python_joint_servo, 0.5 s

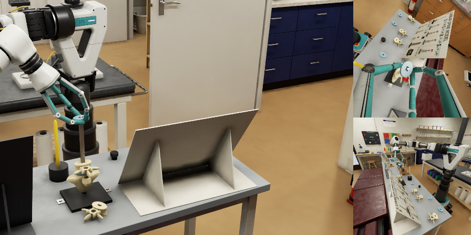R joints 108 70 -102 82 -55 74 -160, 601 -303 271, 21 55 -81, 97 -23 9, 22, tips 0 -39 199, 7 4 200, -4 3 200. Torso joints 316. Base. Camera 1762 -908 849, -71 58 -40, 62 78 4
arm.servo_j([1.884, 1.220, -1.772, 1.434, -0.958, 1.287, -2.797])
arm.gripper.move(0.022)
arm.move_thumb(0.000, -0.039, 0.199)
arm.move_index(0.007, 0.004, 0.200)
arm.move_middle(-0.004, 0.003, 0.200)
torso.move(0.316)
base.move(0.000, 0.000, 0.000)

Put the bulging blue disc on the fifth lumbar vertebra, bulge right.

arm.servo_j([1.768, 1.235, -1.806, 1.458, -0.958, 1.160, -2.870])
arm.gripper.move(0.020)
arm.move_thumb(0.000, -0.035, 0.199)
arm.move_index(0.006, 0.004, 0.199)
arm.move_middle(-0.007, 0.003, 0.199)
torso.move(0.318)
